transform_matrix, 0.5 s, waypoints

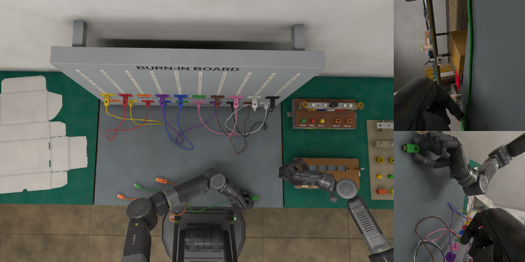R 411 -295 162, 73 34 -59, -43 90 0, 16, tips 17 25 106, 17 69 108, 7 44 74, -10 40 66, -21 39 60. L 257 -178 11, 9 -80 -59, 99 12 -1, 8, tips 14 -30 124, 15 -63 125, 6 -44 74, -10 -40 66, -22 -39 59. Base. Camera 383 61 1275, 13 -1 -99, 1 -100 1
right matrix: -0.531 -0.426 0.732 0.411 -0.253 0.905 0.343 -0.295 -0.809 -0.003 -0.588 0.162; gripper: 0.016; thumb: 0.017 0.025 0.106; index: 0.017 0.069 0.108; middle: 0.007 0.044 0.074; ring: -0.010 0.040 0.066; little: -0.021 0.039 0.060
left matrix: -0.074 0.993 0.091 0.257 0.583 0.117 -0.804 -0.178 -0.809 -0.006 -0.587 0.011; gripper: 0.008; thumb: 0.014 -0.030 0.124; index: 0.015 -0.063 0.125; middle: 0.006 -0.044 0.074; ring: -0.010 -0.040 0.066; little: -0.022 -0.039 0.059
base: 0.000 0.000 0.000

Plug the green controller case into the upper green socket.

right matrix: -0.531 -0.426 0.733 0.411 -0.252 0.905 0.343 -0.295 -0.809 -0.003 -0.588 0.162; ring: -0.010 0.040 0.065; little: -0.021 0.039 0.061
left matrix: -0.074 0.993 0.093 0.257 0.584 0.119 -0.803 -0.178 -0.808 -0.005 -0.589 0.010; gripper: 0.000; thumb: 0.016 -0.041 0.122; index: 0.017 -0.051 0.122; middle: 0.006 -0.044 0.071; ring: -0.010 -0.040 0.063; little: -0.021 -0.039 0.057
